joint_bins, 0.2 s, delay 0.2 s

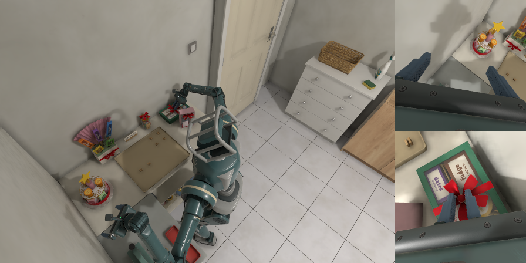R joints 87 70 -113 54 -36 59 -85, 517 -526 73, 39 44 -81, 75 -66 0, 20. L joints -16 80 73 116 -92 101 18, 354 481 435, 74 3 -67, 5 -100 0, 110. Torso joints 384. Base. Camera -77 654 1494, 19 -57 -80, -94 -34 2

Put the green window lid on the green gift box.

143 135 134 134 120 141 139 139 128 128 128 128 128 128 128 255 128 128 128 128
